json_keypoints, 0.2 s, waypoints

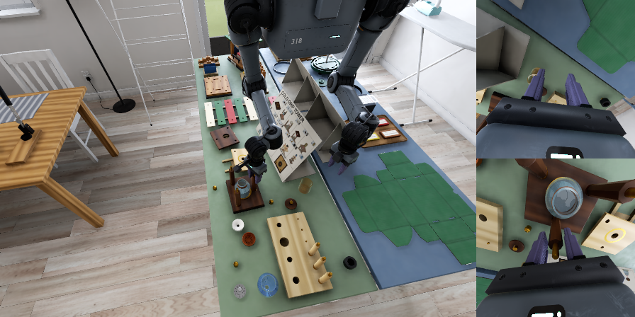R 268 -243 132, 0 0 -100, -86 -52 0, 34. L 326 104 193, 0 0 -100, 92 40 0, 42. Base. Camera 812 -385 974, -62 8 -78, 17 98 -3
{"right": {"points": [268.1, -243.3, 251.9, 291.5, -228.7, 132.0, 245.1, -256.7, 131.8]}, "left": {"points": [325.3, 103.6, 313.4, 354.4, 116.1, 193.5, 297.4, 91.1, 193.2]}, "base": [0.0, 0.0, 0.000]}

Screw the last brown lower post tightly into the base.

{"right": {"points": [268.3, -243.3, 251.9, 289.5, -225.8, 132.0, 247.2, -259.5, 131.8]}, "base": [0.0, -0.1, 0.000]}
